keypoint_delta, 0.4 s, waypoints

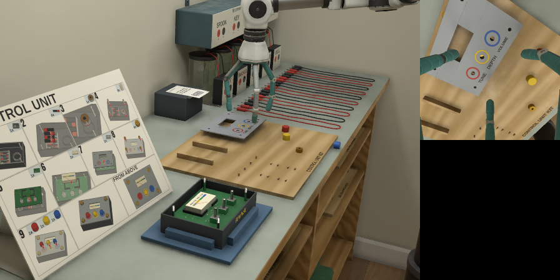R 140 540 1567, 2 100 -1, 91 -2 -42, 115, tips 0 -64 199, 55 32 200, -55 32 200. Base. Camera 616, 2 37 93, 100 -5 0

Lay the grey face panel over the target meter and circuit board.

R500547505495499502503499498t500500500i500500500m500500500 B500500500
